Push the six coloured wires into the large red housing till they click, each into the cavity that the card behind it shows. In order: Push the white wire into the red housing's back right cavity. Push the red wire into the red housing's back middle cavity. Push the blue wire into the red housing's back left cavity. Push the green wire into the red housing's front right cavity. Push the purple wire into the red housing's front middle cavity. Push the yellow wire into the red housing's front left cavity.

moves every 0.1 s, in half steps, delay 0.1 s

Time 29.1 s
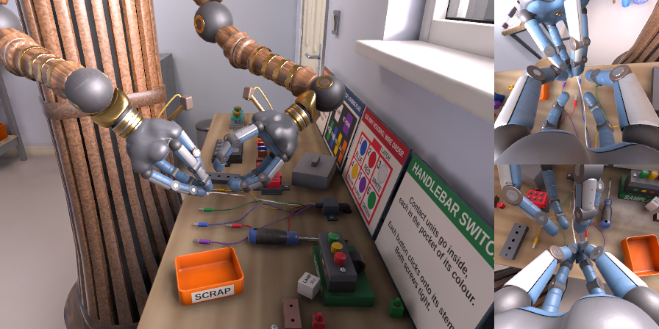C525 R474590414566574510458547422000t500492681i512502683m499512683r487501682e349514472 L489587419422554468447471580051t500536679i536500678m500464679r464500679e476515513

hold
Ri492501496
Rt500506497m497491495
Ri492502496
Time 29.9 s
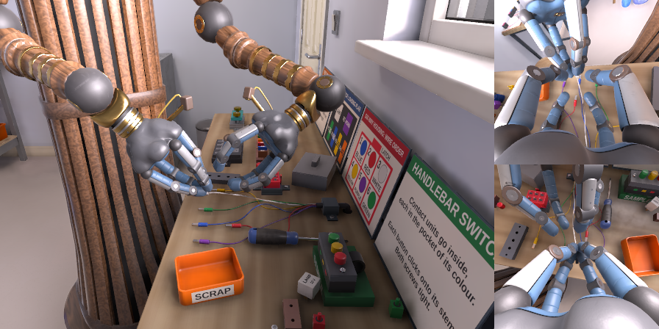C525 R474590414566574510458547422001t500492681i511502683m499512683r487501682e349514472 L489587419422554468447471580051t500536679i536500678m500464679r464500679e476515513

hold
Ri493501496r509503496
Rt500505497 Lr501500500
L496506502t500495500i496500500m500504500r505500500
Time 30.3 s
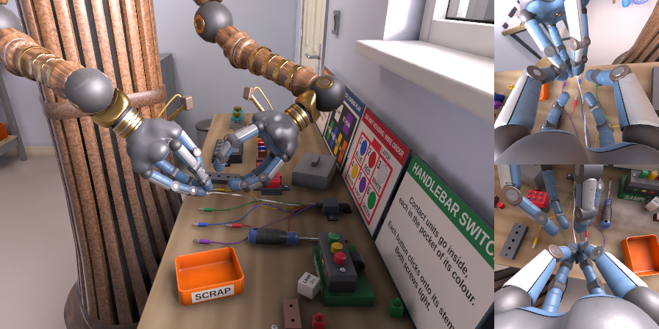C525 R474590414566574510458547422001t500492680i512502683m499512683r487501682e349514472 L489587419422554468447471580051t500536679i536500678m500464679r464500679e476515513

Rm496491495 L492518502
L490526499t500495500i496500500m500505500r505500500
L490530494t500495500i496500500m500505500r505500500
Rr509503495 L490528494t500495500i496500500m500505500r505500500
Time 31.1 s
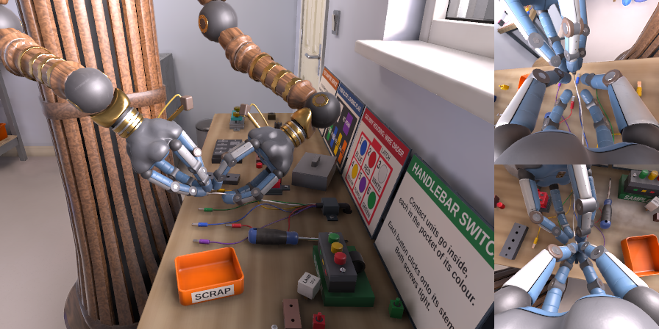C525 R474590414566574510458547422001t500492680i511503683m499513683r487501682e349514472 L486596417422553468448471580028t500523679i527500679m500475679r476500679e479514512

Rt500504497 Lt500495500i495500500m500505500r506500500
Ri493501496 Lt500495500i495500500m500505500r506500500
Lt500495500i495500500m500506500r506500499
Rr508503496 Lt500495500i495500500m500506500r507500499
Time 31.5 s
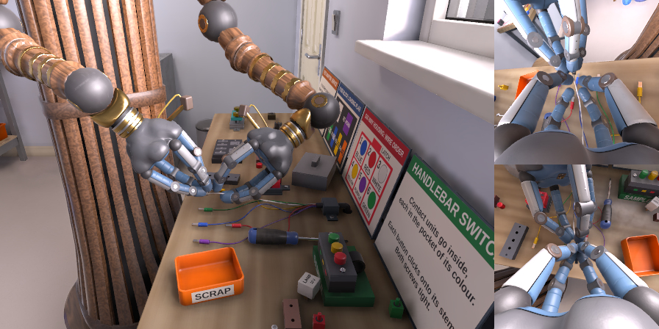C525 R474590414566574510458547422002t500491680i511503682m499513683r487501682e349514472 L486596417422554468447471580015t500517679i521500679m500481679r483500679e479514512

Lt500495500i495500500m500506500r506500500
Lt500495500i495500500m500506500r505500500
Lt500494500i494500500m500506500r506500500
Lt500494500i494500500m500507499r507500499
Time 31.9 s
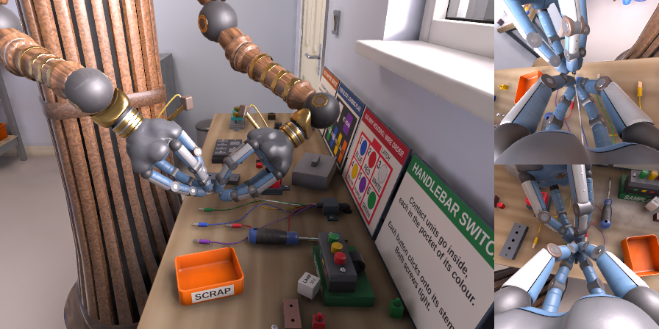C525 R474590414566574510458547422002t500492679i511503682m498513683r486501682e349514472 L486596418422554468447471580005t500511680i515500679m500486680r488500680e479514512

Lt500493499i494500499m500509499r509500500
R498498501 Lt500491499i493500499m500506498r510501499
Rm497491495 Li493500499m500504497r506500498
Ri494501497 Li491501500r505501495
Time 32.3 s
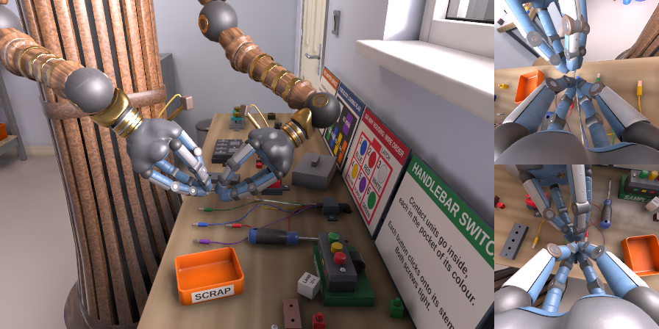C525 R474590414566574510458547422002t500492679i511503682m498513683r486501682e349514472 L486596418422554468447471580002t500508682i512499681m500486682r488499684e479514512

Li490501499
Ri496501498m497493496r506503496 Lt500499497i498502496m501505497r502502495
Rt500491502i507501500m497504498r496503498 Lt500501496i504503497m502502497r501502494
Rt500480500i519501500m497520500r484503498 Lt500506498i506503496m502502497r502502494
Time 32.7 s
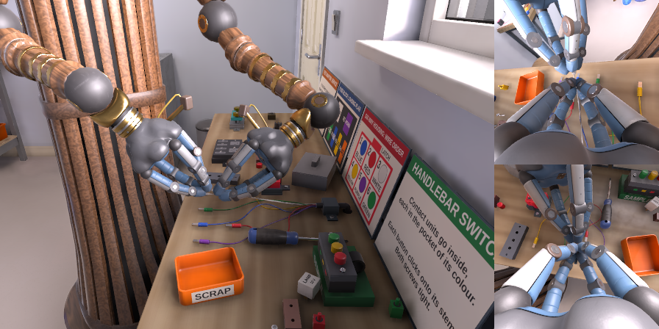C525 R474590414566574510458547422004t500490679i512503682m497513682r486501681e349514472 L486596417422554468447471580001t500509681i512499681m499488680r486500680e479514512

Rt500478499i524501500m498523500r481503498 Lt500507499i500502496
Rt500484498i516500498m500514498r486500499 Lt500502499i498500498m501500499r502500498
Rt500494499i506499498m501504497 Lt500499499m500499501r501499501
Rt500499500i500498498m502499498r499498500 Li498499500
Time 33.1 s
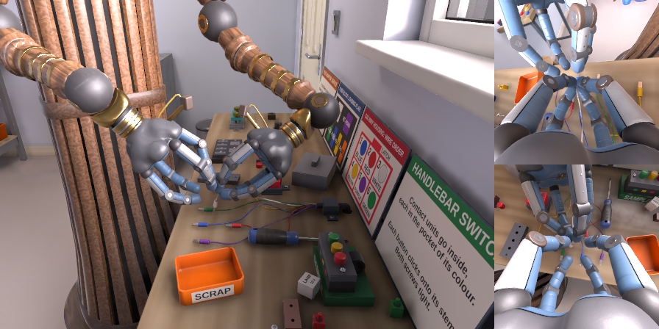C525 R474590414566574510458547422044t500468678i532504680m496531679r469503679e349514472 L486596417422554468447471580006t500514679i514500679m501488678r487501677e479514512

Rt500501500i499498499m502498499
Rt500502500i498498500m502498500r502499500 Lr501500501
Rt500502500r502499500 Li499500500
Rm501499500 Lr501500500
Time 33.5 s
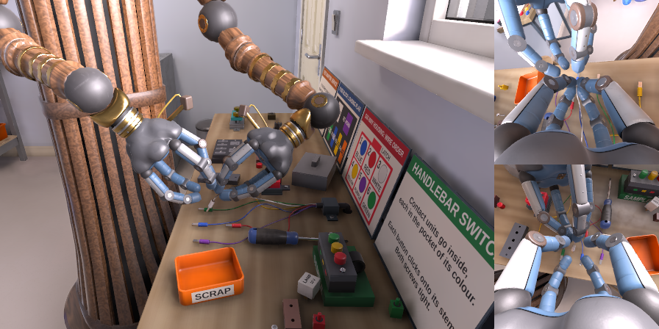C525 R474590414566574510458547422040t500470679i530501679m498530679r470502679e349514472 L486596417422554468447471580006t500513679i513500679m500487679r487500679e479514512

Rt500501500i499499500m501499500r501499500
Rt500501500
Ri499499500m501499500
R496498500
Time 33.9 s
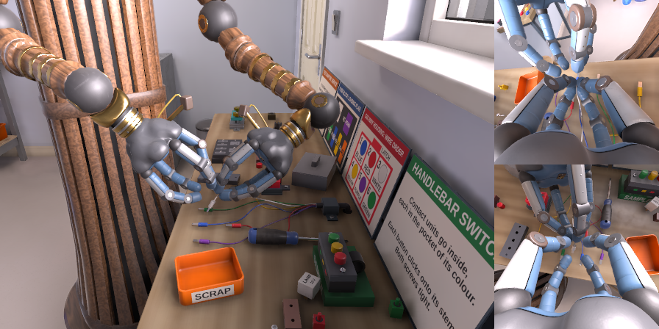C525 R474590414566574510458547422038t500471679i529500679m499529679r471501679e349514472 L486596417422554468447471580006t500513679i513500679m500487679r487500679e479514512

R494500501t500501500i499500499m501499500r501499500
R488498499
R478496496i499500500 L496500500
R463494495 L490498499
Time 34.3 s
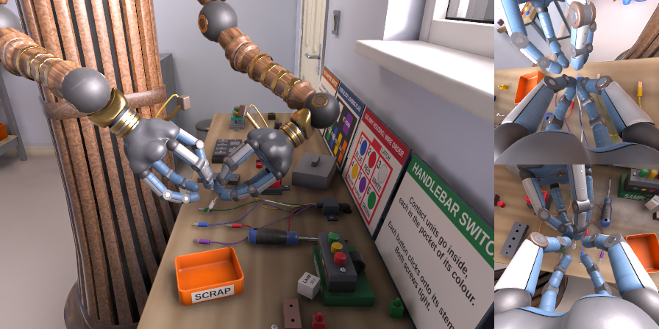C525 R471590414566574510458547422036t500472679i528500679m500528679r472500679e348514474 L486596417422554468447471580006t500513679i513500679m500487679r487500679e479514512

R452492494e475494513 L485498497
R443490495 L480496497
R438490490 L474496494
R442492493 L471496493m500501499
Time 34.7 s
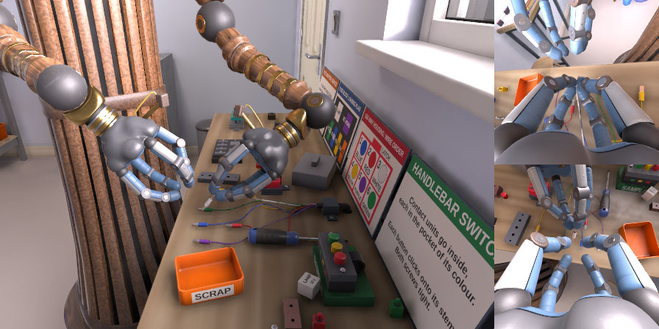C525 R459588412566574510458547422036t500472679i528500679m500528679r472500679e342512478 L482596416422554468447471580006t500513679i513500679m500487679r487500679e476515512

R452494494 L471496493
R466496496 L473498492
R478498496 L477498494r502500499
R487500498 L480496497r502501499
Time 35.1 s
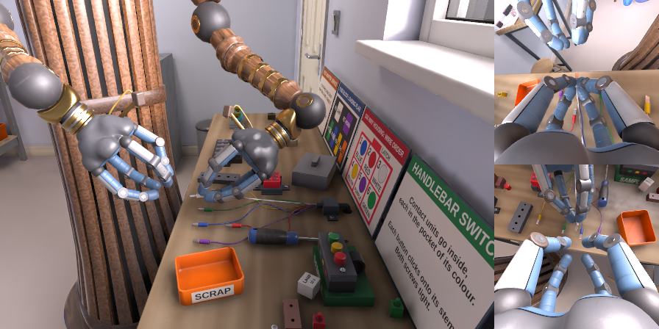C525 R451587411566574510459547422036t500472679i528500679m500528679r472500679e339511481 L477595415422554468447471580007t500513679i513500679m500487679r486499680e473515513

R494500501 L483496498
L486498499498500501500m501503499r504502498
L488498499r505502498
L496498502r506502498
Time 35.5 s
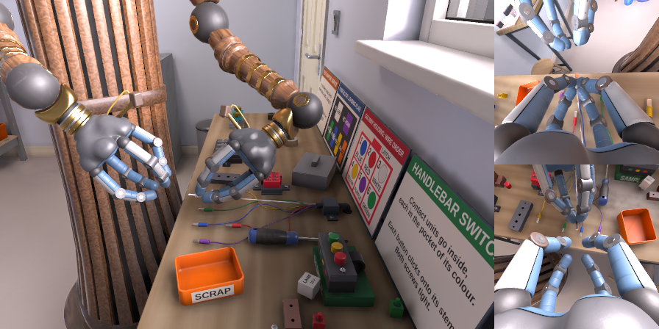C525 R451587411566574510458547422036t500472679i528500679m500528679r472500679e339510482 L476595414422554467447472580007t500513679i513500679m499486679r485499680e472515513

R497498499 L505498502r506503497
L511496503m502503499r507502497
L516494505r506502497
L515494503t500499499m501503499r506501497
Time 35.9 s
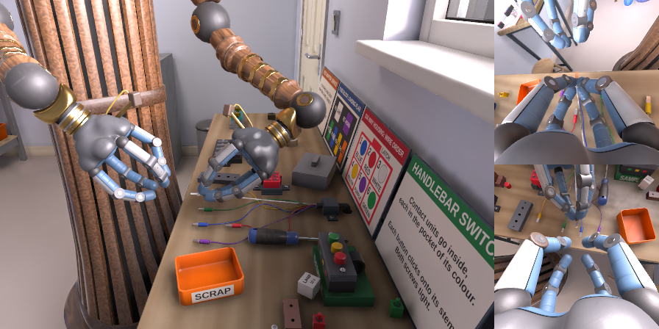C525 R451587410566574510458547422036t500472679i528500679m500528679r472500679e339510482 L479594415422554468447472580006t500513679i513500679m501488679r487501679e474515512

L508496502
Lt500498499
Lr505500497
hold
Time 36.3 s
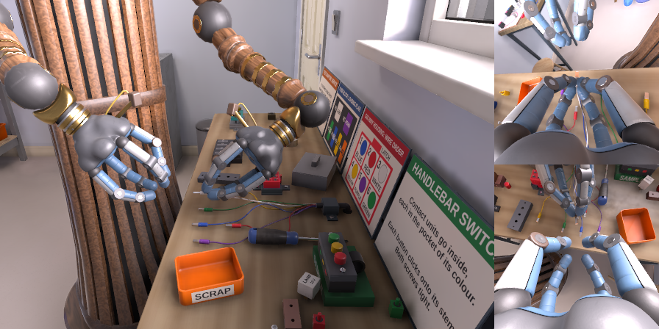C525 R451587411566574510458547422036t500472679i528500679m500528679r472500679e339510482 L480594415422553468447471580005t500513679i513500679m501488679r488501679e475515512

Lm499502499r505499497
Lt500497499
R499500503 L501498502
hold
hold
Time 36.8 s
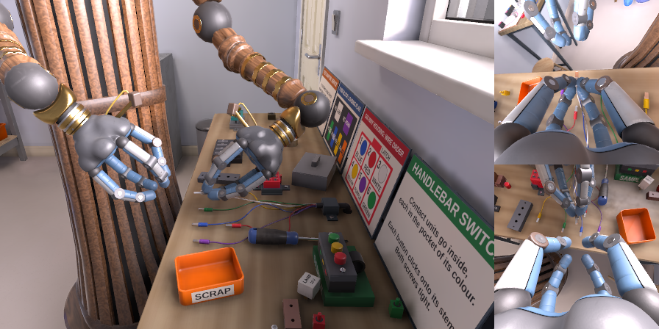C525 R451587411566574510458547422036t500472679i528500679m500528679r472500679e339510482 L480594415422553468447471580005t500513679i513500679m501488679r488501679e475515512

Lm498502499
Lr505499498
Lt500497498
hold
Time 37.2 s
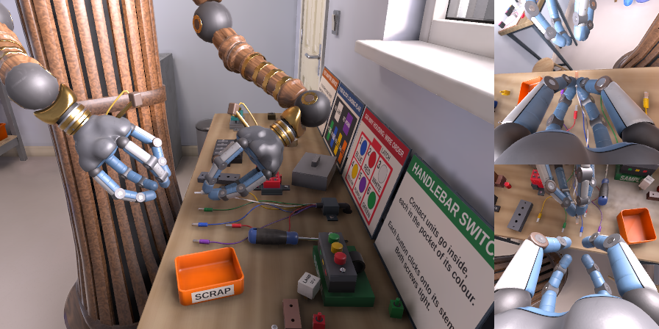C525 R451587411566574510458547422036t500472679i528500679m500528679r472500679e339510482 L480594415422553468447471580005t500512679i513500679m501488679r488500679e475515512

Lr505499497
hold
hold
hold
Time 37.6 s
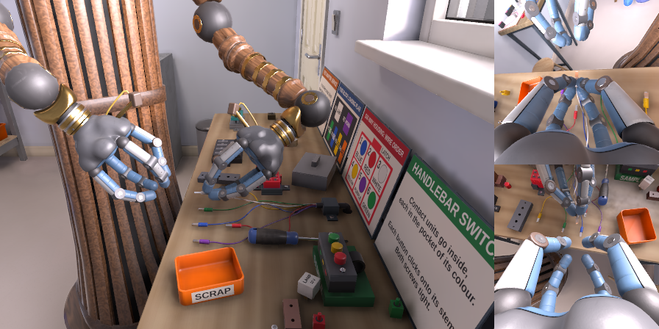C525 R451587411566574510458547422036t500472679i528500679m500528679r472500679e339510482 L480594415422553468447471580005t500512679i513500679m501487679r488500679e475515512

Lt500498499m498503498
Le496500493
hold
L499496503502500495500
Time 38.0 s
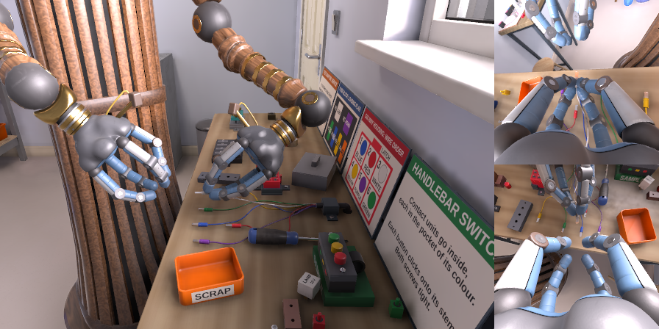C525 R451587411566574510458547422036t500472679i528500679m500528679r472500679e339510482 L480594415422553468447471580005t500512679i513500679m501487679r488500679e474515512

L511486508507496483500m497503498
L517478514510494472500
L518476520512494467500i498500499
L518478525512492467500
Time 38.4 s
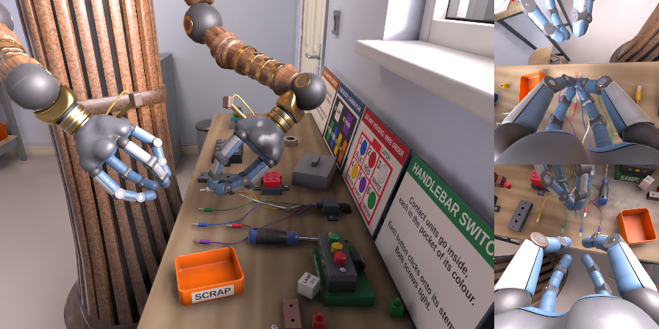C525 R451587411566574510458547422036t500472679i528500679m500528679r472500679e339510482 L484591418435569469439477576005t500512679i513500679m500487679r488500679e465516517

L516480525512492467500m497504499
L515482528513492466500
L515484528513494466500i498500499
R504498498 L515486528513494466500m498504498
